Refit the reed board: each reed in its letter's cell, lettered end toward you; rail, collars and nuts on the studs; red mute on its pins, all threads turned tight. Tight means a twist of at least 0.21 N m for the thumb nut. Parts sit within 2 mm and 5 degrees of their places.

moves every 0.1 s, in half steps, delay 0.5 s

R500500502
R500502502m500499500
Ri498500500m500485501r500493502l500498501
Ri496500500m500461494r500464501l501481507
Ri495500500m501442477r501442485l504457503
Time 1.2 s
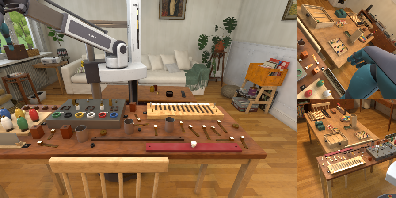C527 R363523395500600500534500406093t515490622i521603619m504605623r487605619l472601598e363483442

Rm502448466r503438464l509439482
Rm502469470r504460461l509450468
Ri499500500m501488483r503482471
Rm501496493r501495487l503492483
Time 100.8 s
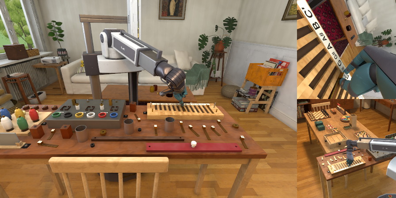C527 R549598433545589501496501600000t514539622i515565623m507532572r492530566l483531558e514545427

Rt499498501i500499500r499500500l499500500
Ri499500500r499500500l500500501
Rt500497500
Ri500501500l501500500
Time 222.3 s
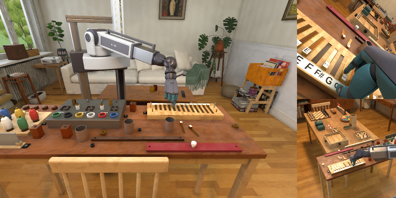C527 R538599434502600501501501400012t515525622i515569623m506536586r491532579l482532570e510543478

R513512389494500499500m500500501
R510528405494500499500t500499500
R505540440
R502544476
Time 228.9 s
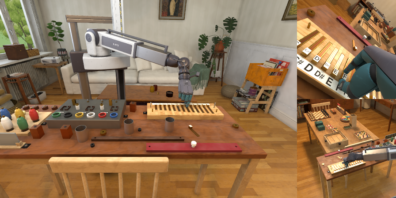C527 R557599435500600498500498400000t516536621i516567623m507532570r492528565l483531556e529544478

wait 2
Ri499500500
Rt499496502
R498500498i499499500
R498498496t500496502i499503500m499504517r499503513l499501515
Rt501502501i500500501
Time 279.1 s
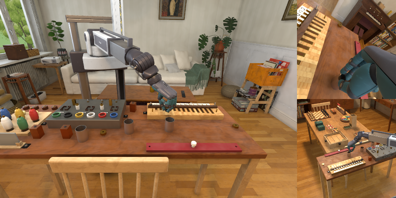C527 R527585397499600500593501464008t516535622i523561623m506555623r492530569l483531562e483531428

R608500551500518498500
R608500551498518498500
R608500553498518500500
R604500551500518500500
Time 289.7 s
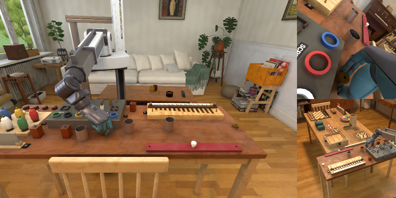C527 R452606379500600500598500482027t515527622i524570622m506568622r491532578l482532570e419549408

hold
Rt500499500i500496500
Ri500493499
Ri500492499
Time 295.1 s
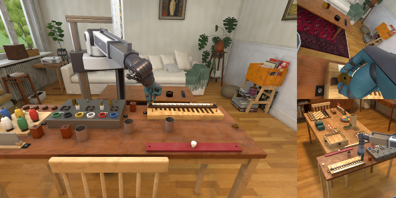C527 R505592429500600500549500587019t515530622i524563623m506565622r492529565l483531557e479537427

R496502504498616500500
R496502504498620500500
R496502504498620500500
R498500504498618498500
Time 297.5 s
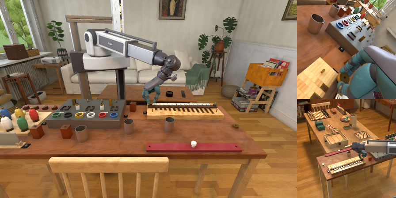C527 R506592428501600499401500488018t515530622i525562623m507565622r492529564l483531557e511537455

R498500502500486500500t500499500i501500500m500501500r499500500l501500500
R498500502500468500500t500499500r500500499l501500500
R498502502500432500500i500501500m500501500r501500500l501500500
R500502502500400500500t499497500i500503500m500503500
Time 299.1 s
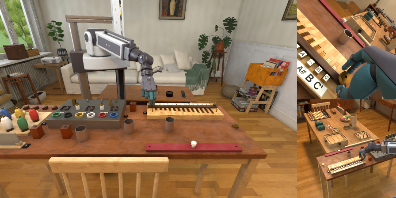C527 R506593429499600501529501404035t515522622i524573623m506573623r492531577l483532568e475537475

R498498500502386496500
R496500498502382498500
R496500498502390498500t500503500m500498500
R498498500502410498500t500505500i500497500m500496500
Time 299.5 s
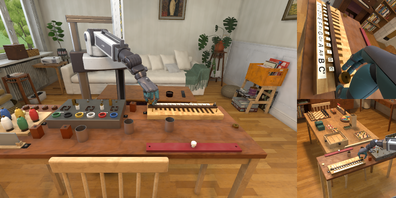C527 R505593429499600500585501448035t515522622i524573623m506572622r492532578l482532570e464537464

R498498500502434500500
R498500500502460500500t500504500m500496500
R498500500502480500500t500504500i500498500m500496500
R498500500t500504500m500496500
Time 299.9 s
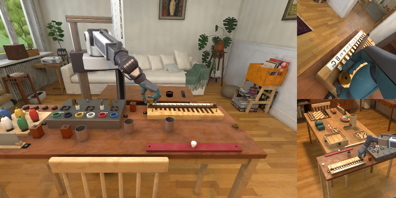C527 R505593429499600499596501528035t515522622i524573623m506572622r492532578l482532570e465537443

Rt500501500i500498500m500498500
R498500502500502500500t500499500i500498500m500501500
R498500502500510500500
R498500500500522500500i500498501
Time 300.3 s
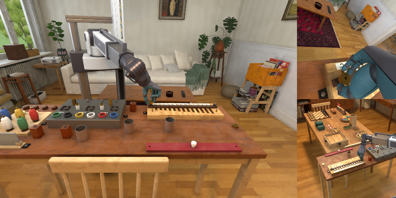C527 R505593429500600500570500571027t515527622i524570623m506568622r492532578l482532570e473537432

R498500502500546500500
R500500502498580500500i500496500
R498500504498602500500i500493499
R498500504498610500500i500493499
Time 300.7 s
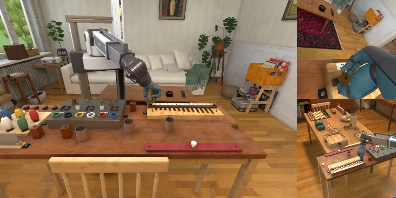C527 R505592429500600500568500573024t515528622i524568623m506567623r492532578l482532570e474537431

R498500502498612498500t501506498i499497499m500497499
R498500500498610498500t502515495i498493498m500493497r500499496l500500498
R498500500498608500500t503523491i498489497m499488495l501499496
R498498500496604500500t502523491i498486496m499487495r500499496
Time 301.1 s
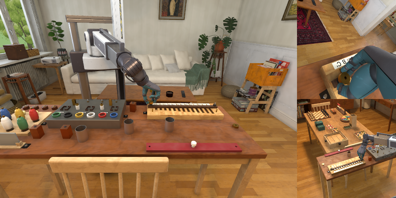C527 R505593429499600500589500545025t515527622i524566623m506568623r492532578l482532570e468537438

R498498500496600500500t501521492r500499496l502499496
R500498500498596500500i497486496r500499496l501500496
R498498500498596500500r500499496l501500496
R498498500498600502500r500499496l501499496
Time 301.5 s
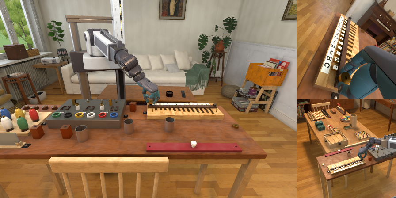C527 R506593429500600501594501466020t515531621i524563623m506568623r492531578l482532570e462537459

R496498500498608502500r500499496l501500496
R496498500498612502500
R496498500500612502500r500499496l500500498
R494498499500612500500t500521491r500499496l500500498
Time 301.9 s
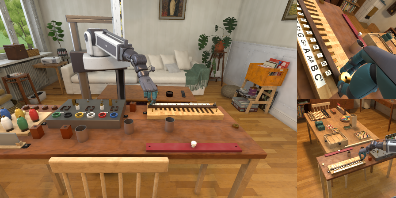C527 R506593429500600501546501411018t516532621i525562623m506567622r492530573l483531564e471537473

R494500499500612500500
R494500501500612502500
R494498501502608502500m500489496r500500497
R496498504502574500500
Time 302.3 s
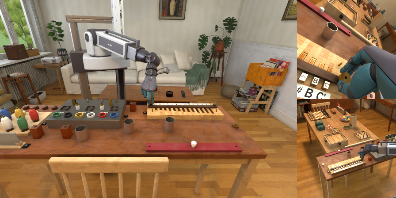C527 R506593429501600500470500404018t516532621i524562623m506566622r492529569l484531559e489537475

R496498504502530500500
hold
hold
Rt500514495i498493498m500493498
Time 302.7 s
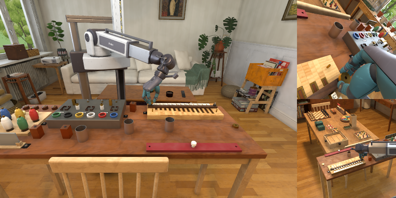C527 R506593428501600499409500458018t516531621i524562623m506566622r492528566l483531557e507538463

R496498506502496500500t500502500i500499500m500499500r500500499
R496498506502486500500t500499500i500501500m500501500r500500501
R498500504500470498500r499500500
R498502504500436498500t499500500i500501500m500501500r500500499
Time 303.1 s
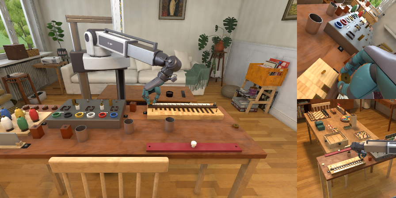C527 R506593428500600499401500489018t516531621i524561623m506566622r492528565l483531556e512538455

R498502504502402500500m500502500r500500499
R500502504502384500500t499497500i500504500m500504500
R500500504500380498500t498495499i499508499m500506500r500501504l500500506
R498500504498380498500t498495499i499508499m500504500r499501506l499500505
R498500504498382498500t499497500i499505500m500501500r499501506l499501509
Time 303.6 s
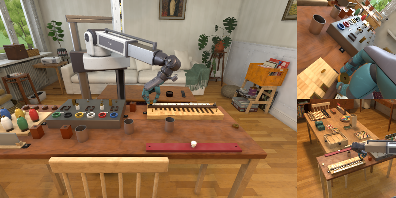C527 R506592428500600500402500479022t517528622i525564623m506567623r492528566l483531557e511537457

R498500504500384498500i500501500r499502508
R498500504500386498500r500502505l500501504
R496500504498392496500i500499500r500502504l500501502
R496498502498398496500r500501502l500501505
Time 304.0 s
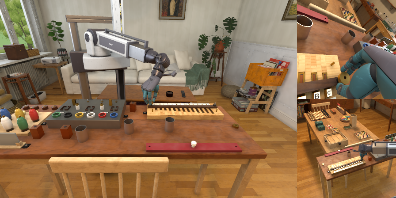C527 R506593428500600501445501417028t516526622i524568623m507571623r492528566l483531558e497537472

R496496500498402496500
R496498500498400496500
R496498500498396496500
R496498498500390496500
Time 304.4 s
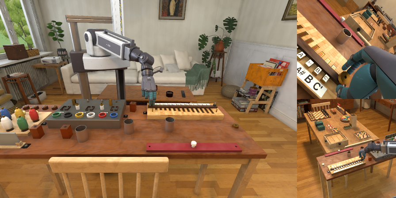C527 R506593429498600502526502403034t515523622i524572623m506572623r491530576l482531566e476537475

R496498498500386496500
R498498498500384496500
R498498498500388498500t500503500i500499500m500498500
R498498498502404498500t500505500i500497500m500495500
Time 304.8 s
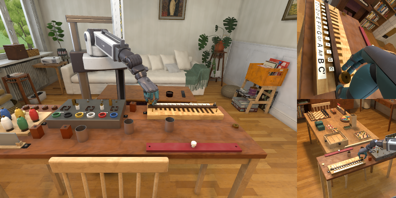C527 R505593429498600501584502446034t515523622i524572623m506572623r491531578l482532570e464537464

R498498498502428498500t500505500i500497500
R498500498500456498500t500505500i500497500m500495500
R498500500500478498500t500504500i500497500m500495500
R498500500500492500500t500504500i500497500m499500500
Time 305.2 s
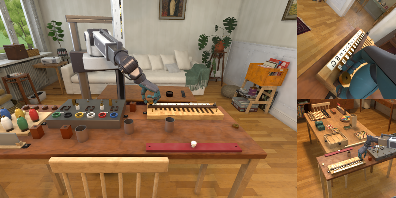C527 R505593429499600500597501525034t515523622i524572623m506572623r491531578l482532570e465537444

Rt500499500i500497500m500501500
Ri500497500
R498500502500506500500i500497500
R498500502500520500500i500496500
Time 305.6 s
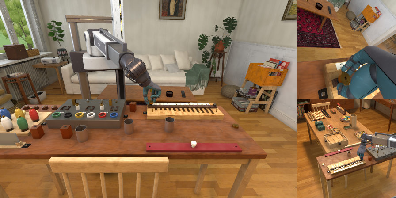C527 R505593429500600500569500572026t515528622i524569623m506567623r491531578l482532570e473537431

R498500502500540500500i500496500
R498502502500572500500t500507499i499498500m500496499
R500502502498600498500t501513497i499496499m500493498r500499496l501500497
R498500502498610498500t501514496i499495499l502499496
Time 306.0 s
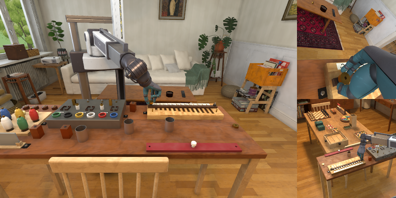C527 R505593429500600500567500574024t515528622i524565623m506568623r491531578l482532570e474537430

R498500502498612500500t501515495i499492498m499493497r500499496
R500500502498612500500t502516494i498491497m499491496r500499496l501499496
R500500500498610500500t502518493i498489497m499489496r500499496l501499496
R500500500498602500500t502520492i497488497m500488496r500499496l501499496
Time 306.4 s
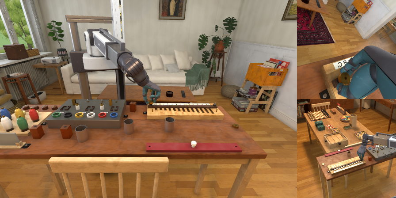C527 R505593429499600500586500550023t515528622i524563623m506568623r491531578l482532570e469537436

R498498500496598500500t502523491i497486496m500487495r500499496l501500496
R498500502498596500500r500499496l501500497
R498500500498598500500r500499496l500500497
R498498500498602502500r500499496l500500498
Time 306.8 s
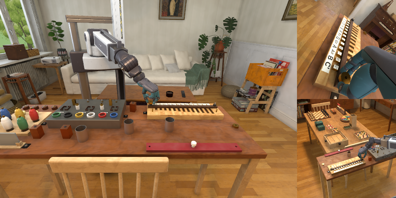C527 R505593429499600501595501470020t515530622i524564623m506567623r492530575l483531566e462537458

R496498500500606502500
R496498498500612500500r500500496l500501499
R496498500498614502500
R496500500500612502500
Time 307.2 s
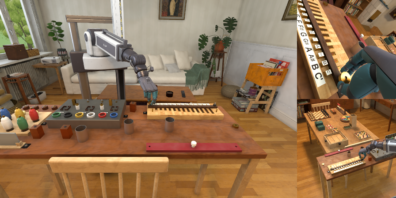C527 R506593429500600501550500414019t516531622i524564623m506566623r492529570l484530560e470537473

R494500499500612500500
R494498501500612500500t500523490r500501497l501500500
R494498501502610502500
R494498501502582502500
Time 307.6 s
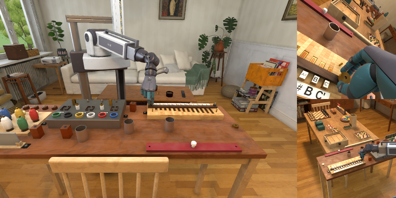C527 R506593429501600501474501403019t516531622i524564623m506566623r492528567l483530558e488537475

R496498504502538500500
hold
R496498506502500500500
Rt501523491i498489497m499489496
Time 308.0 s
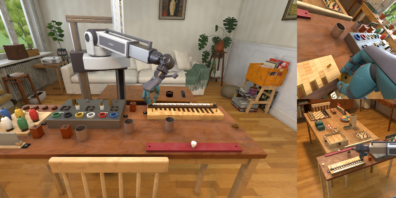C527 R506593428501600499411500454019t516530622i524564623m506566623r492529565l483531557e507538464

Rt500511496i499495498m500495498r500500499
Rt500500499i499500500m501500500r500500501l501500500
R496498506500490498500t500499500i500501500m500501500r499500500l499500500
R498500504500478498500m500501500r500500499l499500500
